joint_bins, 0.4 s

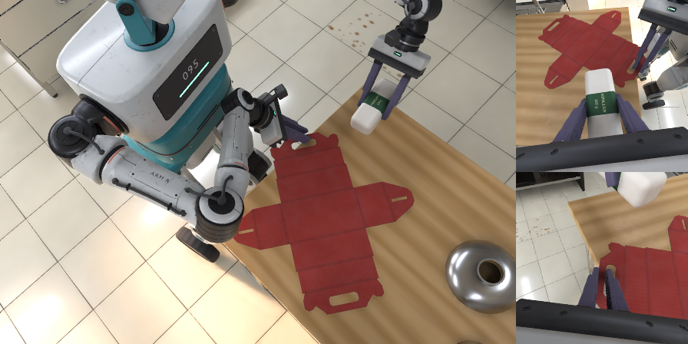R joints 82 -3 -111 117 -144 73 89, 314 149 17, 42 40 -81, 70 -71 1, 15. L joints 72 68 -74 93 -64 78 -72, 453 265 106, -3 -57 -82, -100 6 0, 58. Torso joints 373. Base. Camera 633 -328 1063, -32 28 -91, 82 56 -12

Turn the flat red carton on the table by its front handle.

132 134 120 149 121 112 110 22 134 87 118 129 118 122 140 108 128 128 128 128
